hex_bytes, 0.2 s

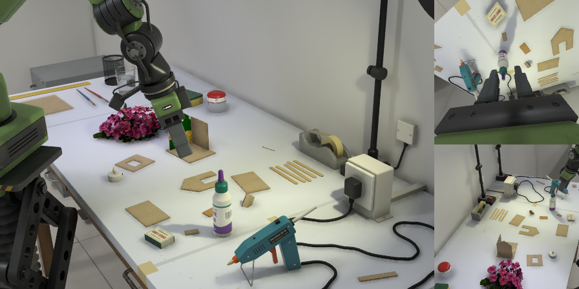R -88 482 1084, 27 96 6, -21 0 98, 32. Camera 686, -2 41 91, 100 4 0

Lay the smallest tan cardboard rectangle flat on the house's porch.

81A806857800800800A9D
